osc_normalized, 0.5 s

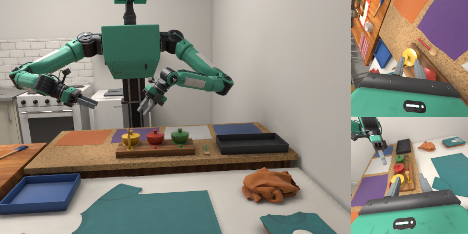R 626 -181 248, 9 90 -43, 100 -10 1, 50. L 501 26 176, 6 -65 -75, -37 69 -63, 27. Base. Camera 1919 -21 503, -96 14 -25, 15 99 -3

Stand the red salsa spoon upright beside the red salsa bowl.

[0.000, 0.000, 0.000, 0.000, 0.000, 0.000, 0.10, -0.088, -0.048, -0.100, 0.021, 0.327, 0.473, 0.50, 0.000, 0.000, 0.000]
